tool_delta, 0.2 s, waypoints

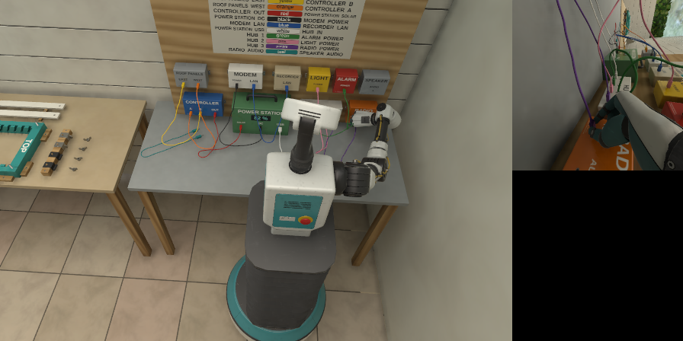R 518 1257 1262, -2 69 73, -100 3 -5, 1, tips 17 35 124, 16 58 125, 7 45 63, -10 43 56, -22 41 51. Base. Camera 2168, 1 80 60, 100 -1 0

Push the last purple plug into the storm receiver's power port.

R498500502500500500499t500517494i503484494m500500500r500500500l500500500 B500500500
